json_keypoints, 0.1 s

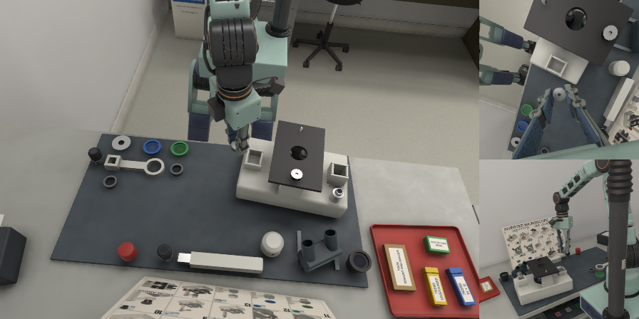R 431 43 201, -9 7 -99, 82 57 -3, 25. Base. Camera 862 56 767, -56 -1 -83, -9 99 5
{"arm": {"points": [441.7, 35.2, 320.1, 412.7, 30.0, 201.6, 449.8, 56.1, 200.0]}, "base": [0.0, 0.0, 0.000]}

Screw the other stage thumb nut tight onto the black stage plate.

{"arm": {"points": [417.8, 85.2, 331.7, 388.5, 79.3, 213.8, 415.0, 108.9, 212.4]}}
